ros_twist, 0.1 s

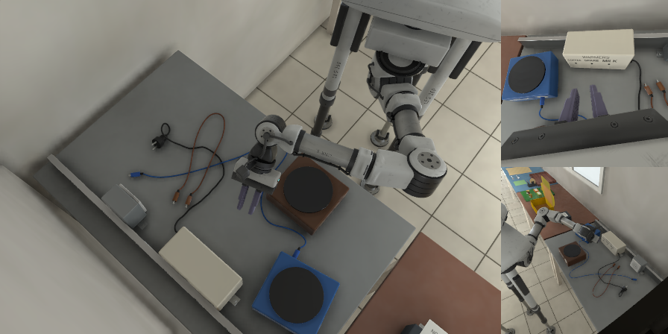R 729 -262 171, 67 -5 -74, -8 -100 0, 21. Base. Camera 1054 -128 1247, -37 -14 -92, -34 94 -1

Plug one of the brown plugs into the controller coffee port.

twist: {linear: {x: -0.035, y: -0.235, z: -0.005}, angular: {x: 0.05, y: -0.16, z: 0.11}}
gripper: {position: 0.021}
cmd_vel: {linear: {x: 0.000, y: 0.000}, angular: {z: 0.00}}
